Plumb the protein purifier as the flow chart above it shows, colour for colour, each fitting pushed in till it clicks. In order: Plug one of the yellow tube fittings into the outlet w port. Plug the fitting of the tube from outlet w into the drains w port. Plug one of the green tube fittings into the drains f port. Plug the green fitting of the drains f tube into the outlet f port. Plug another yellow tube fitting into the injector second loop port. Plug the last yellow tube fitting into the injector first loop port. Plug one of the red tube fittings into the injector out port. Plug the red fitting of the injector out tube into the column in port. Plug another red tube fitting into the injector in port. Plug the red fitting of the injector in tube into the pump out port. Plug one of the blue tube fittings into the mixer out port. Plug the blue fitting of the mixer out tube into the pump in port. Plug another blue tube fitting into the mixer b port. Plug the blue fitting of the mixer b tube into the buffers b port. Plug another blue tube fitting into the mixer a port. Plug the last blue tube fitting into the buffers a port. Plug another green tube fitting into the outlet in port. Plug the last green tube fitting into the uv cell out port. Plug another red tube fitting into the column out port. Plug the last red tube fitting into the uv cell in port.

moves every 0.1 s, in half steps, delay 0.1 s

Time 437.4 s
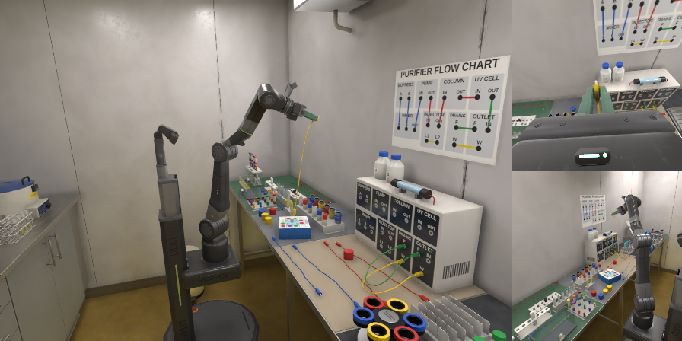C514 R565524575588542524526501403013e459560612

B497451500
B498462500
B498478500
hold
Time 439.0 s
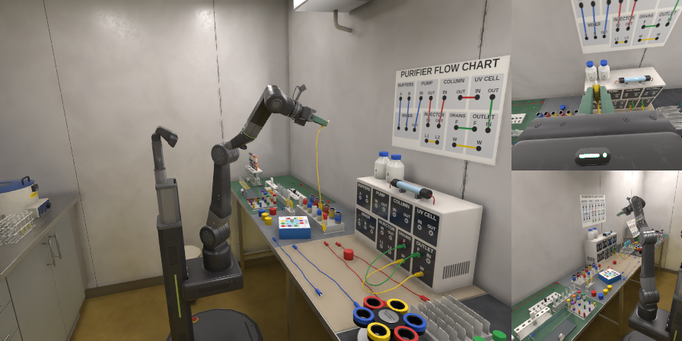C514 R569529556587543524527500404013e462560592

R500600506497500510500
R500610506497502510500
R501612504497502510500
R502612501495500509500
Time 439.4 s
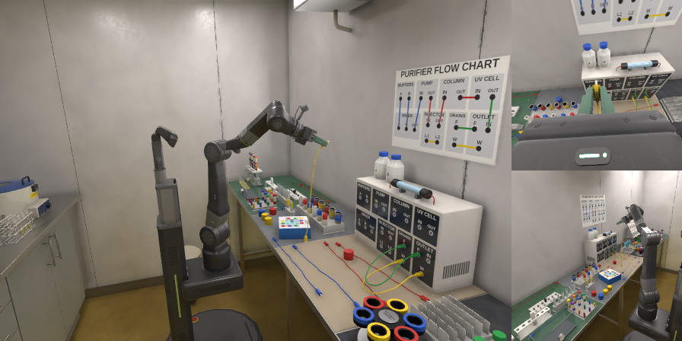C514 R569554556584549523526501403013e451557599

R505606491495500511500
R506596479497500512500
R509584459497500512500
R514576442496500513500
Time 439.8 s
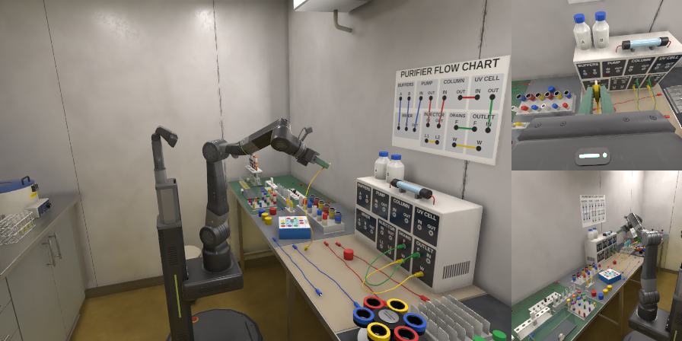C514 R571574553581555522526500404013e451557599

R517568430496500513500
R520564427496500513500
R519562424496502513500
R518562426496502513500
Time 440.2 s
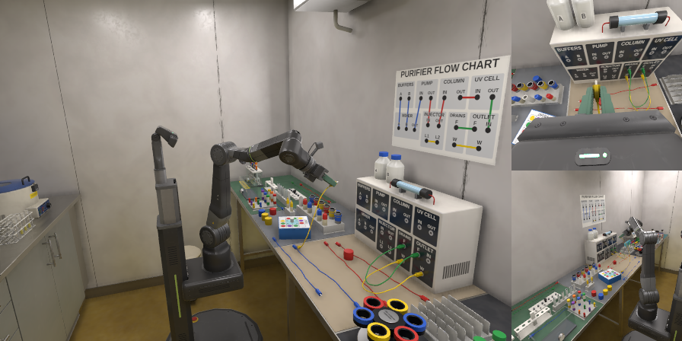C514 R575590536574565520526500404013e464561588

R520562429496500513500
R526562437496500513500
R540558453495500517500
R556552472495500519500
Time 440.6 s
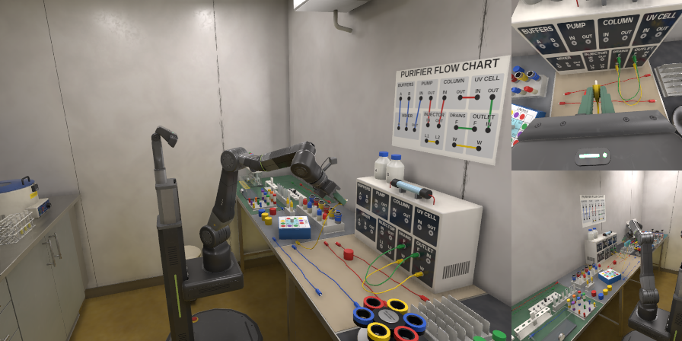C514 R580602523567572519526500404013e474565580

R574548496494500523500
R582548512494502523500
R575562521493502519500
R559580519494500515500
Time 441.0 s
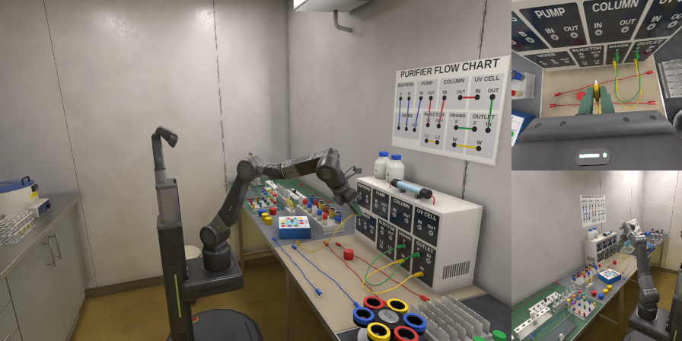C514 R597614522554583515526500403013e491575574

R540598513497500510500
R531612509498500506500
R531616509499500504500
R538612513
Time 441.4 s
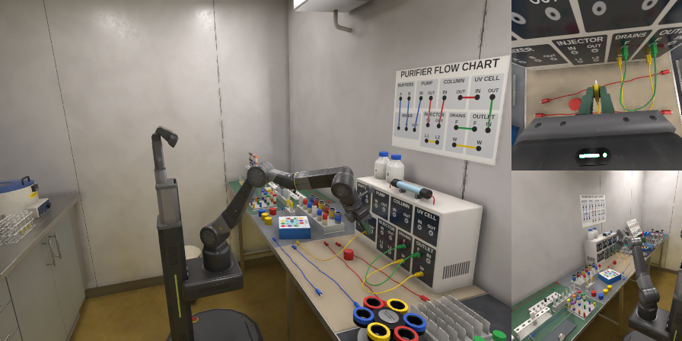C514 R606636525548587513526500403013e502582573

R544596514
R546578515
R539554511500500500500
R530532511
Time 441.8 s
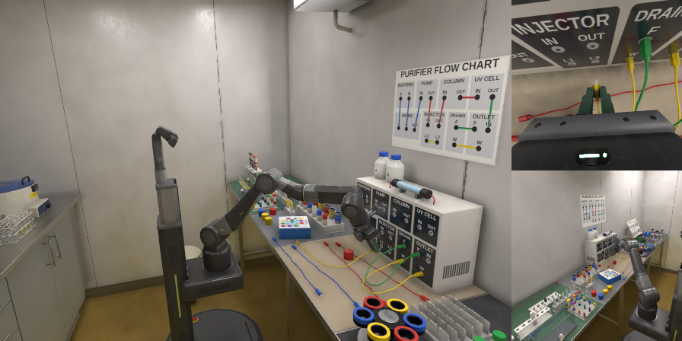C514 R616656528547587513526500403013e510589572

R517514507
hold
R499498502
hold
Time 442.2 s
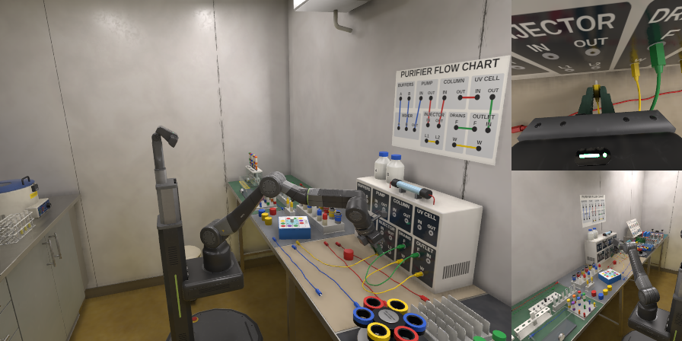C514 R619659529547587513526500404013e514593572

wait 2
R498498501
hold
R504498501
R512498501
R519498505498498499500
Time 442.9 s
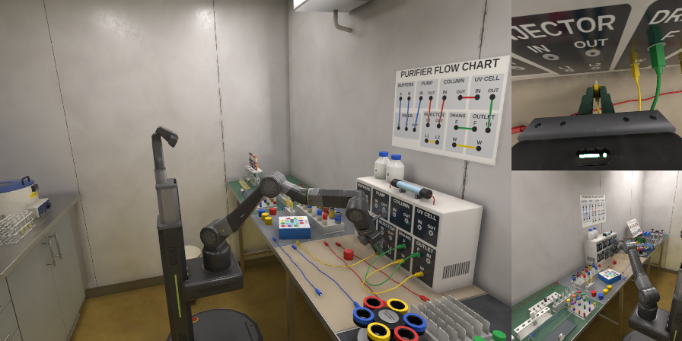C514 R620659529547587513526500403013e515594572

R521498508
R519498507
R517498505501500498500
R513496504
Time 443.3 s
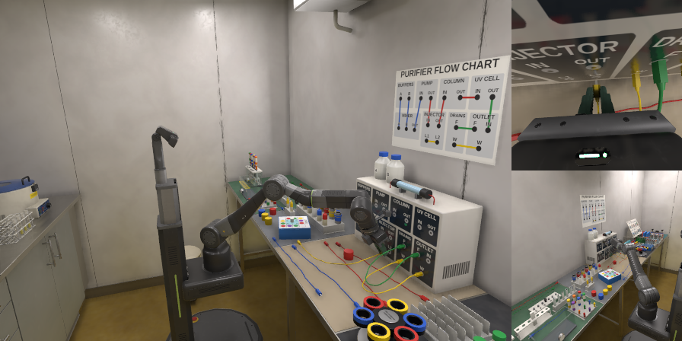C514 R625660530547587513527500404013e519598572

R511498505501500498500
R515500506
R517500507
R521500506499502496500
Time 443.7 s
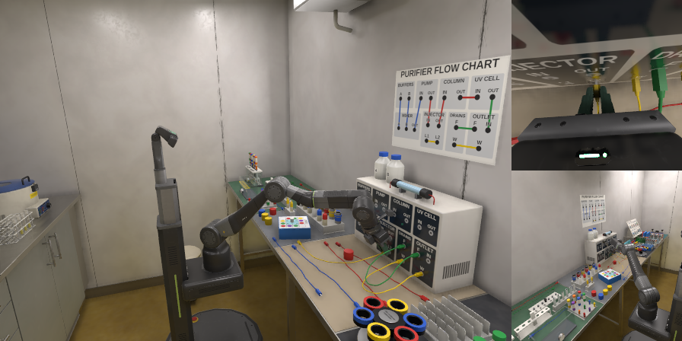C514 R626659530547587513527500404013e520600572

R525502507500502494500
R529502508
R533502509500500492500
R534502512501502490500
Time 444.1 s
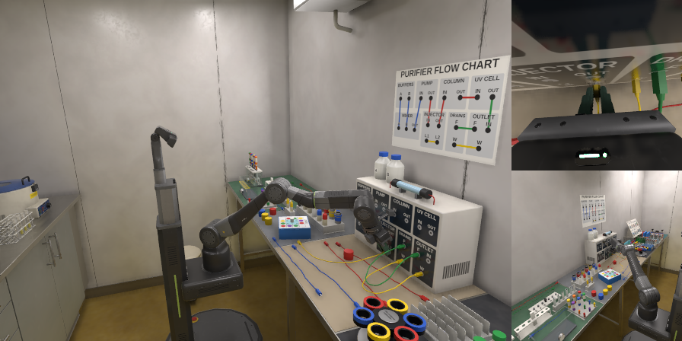C514 R627659530546588513527500404013e521601572

hold
R526502509
R526502509500500492500
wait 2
R513502506
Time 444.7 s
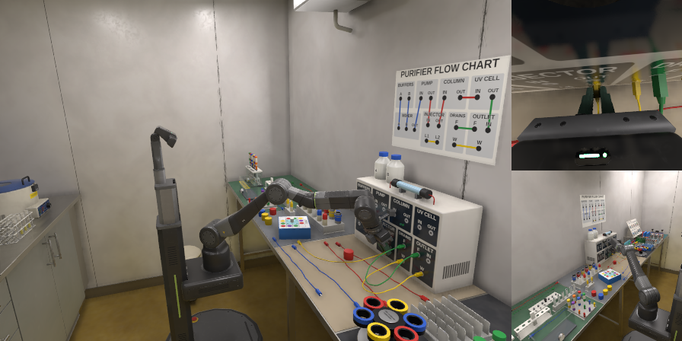C514 R628659530547587513527500404013e522602572

R501502502500500492510
R498502501
R499500504
hold
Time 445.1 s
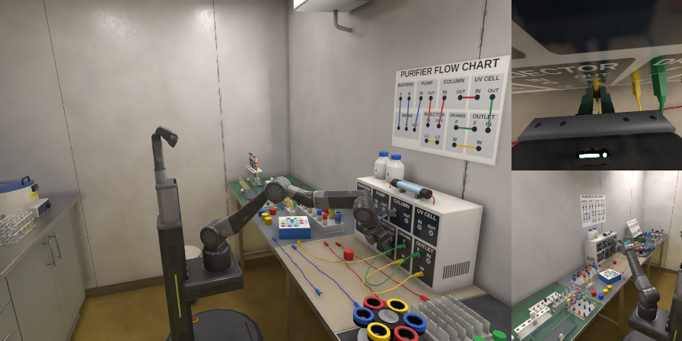C514 R628660530549586513527500404019e520599572

hold
hold
hold
hold
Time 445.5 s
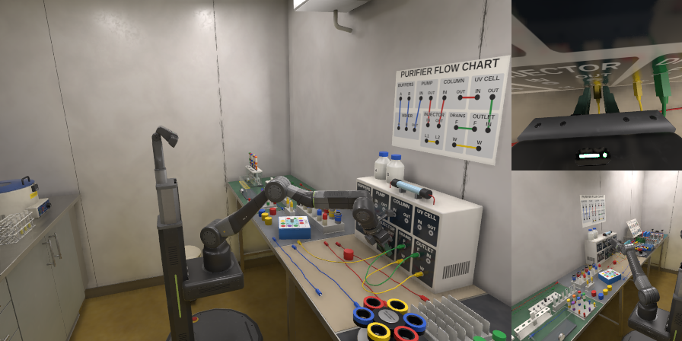C514 R628660531550586514527500404023e520599572

hold
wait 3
R496496501
hold
hold
